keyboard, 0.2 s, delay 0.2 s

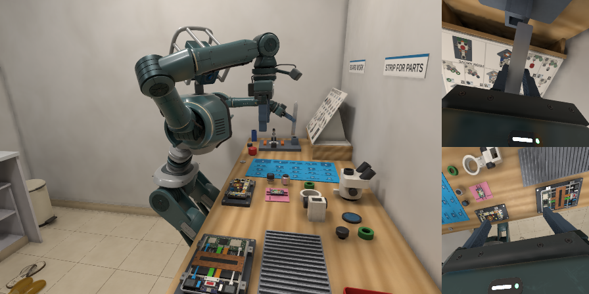R 120 152 732, 0 100 0, -24 0 -97, 110. L 430 310 1551, 82 55 -14, 18 -1 98, 30. Base. Camera 484, -1 29 96, 100 5 0

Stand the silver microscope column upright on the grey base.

L> d1 s1 x30
